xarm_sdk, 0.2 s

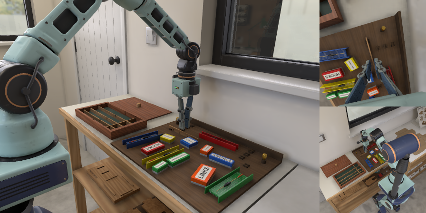R 578 -8 63, 0 -1 -100, 100 0 0, 14. Base. Camera -46 -588 433, 61 72 -34, 76 -65 1
arm.set_servo_cartesian([578.3, -8.3, 62.5, -179.9, 0.3, 90.2])
arm.set_gripper_position(86)
base.move(0.0, 0.0, 0.0)

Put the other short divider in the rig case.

arm.set_servo_cartesian([577.8, -8.1, 40.9, -179.9, 0.3, 90.2])
base.move(0.1, 0.0, 0.0)
